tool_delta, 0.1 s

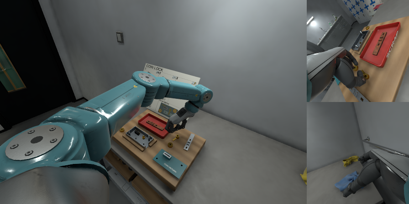R 443 343 -104, -15 53 83, 97 -6 22, 96, tips 15 -12 123, 21 106 124, 4 106 125. L 109 485 465, 1 100 -2, 91 0 41, 12, tips 17 -28 106, 17 -66 108, 7 -43 74. Base. Head 55 34. Camera 570, 0 55 83, 100 0 0

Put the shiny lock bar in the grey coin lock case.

R500500500500500500500 L454525502502500454500t500500500i500500500m500500500 E500500
